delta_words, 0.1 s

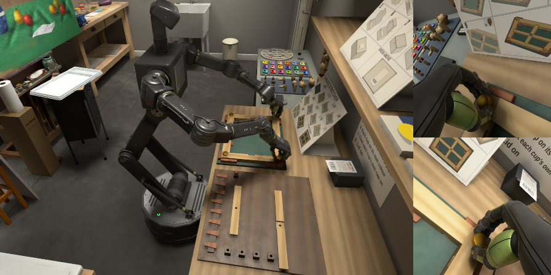R 324 875 964, 0 100 1, 100 0 -3, 18, tips 15 31 124, 24 64 126, 6 65 125, -10 40 62, -21 39 56. L 380 875 1314, -1 100 1, -72 0 -70, 19, tips 16 -33 123, 24 -66 125, 6 -68 124, -10 -40 61, -21 -39 56. Base. Camera 926, -2 61 79, 100 3 0

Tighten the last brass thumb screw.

R away 1 cw 24 close 15t502519494i498488496m500490496r500500497l500500498 L left 2 up 1 away 1 cw 24 close 15t501484495i498511497m500509498r500500498l500500499 B500500500
